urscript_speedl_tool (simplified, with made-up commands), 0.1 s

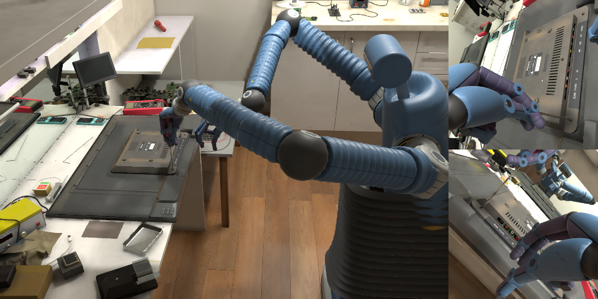R -81 865 1458, -34 94 -1, -94 -34 -4, 35, tips 15 17 144, 24 66 142, 7 66 142, -8 32 70. L -198 782 1341, -12 99 -9, 66 1 -75, 0, tips 15 -49 143, 23 -36 139, 5 -46 142, -9 -36 58. Camera 952, -1 52 85, 100 3 0

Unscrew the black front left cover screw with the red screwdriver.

right: speedl(in_tool([-0.001, 0.000, 0.000, 0.00, 0.00, 0.00]), a=5)
right: rq_move(179)
right: set_thumb([0.000, 0.000, 0.000])
right: set_index([0.000, 0.000, 0.000])
right: set_middle([0.000, 0.000, 0.000])
right: set_ring([0.000, 0.000, 0.000])
left: speedl(in_tool([0.031, -0.003, -0.006, -0.25, -0.02, -1.55]), a=5)
left: rq_move(255)
left: set_thumb([0.000, 0.000, 0.000])
left: set_index([0.000, 0.000, 0.000])
left: set_middle([0.000, 0.000, 0.000])
left: set_ring([0.000, 0.000, 0.000])
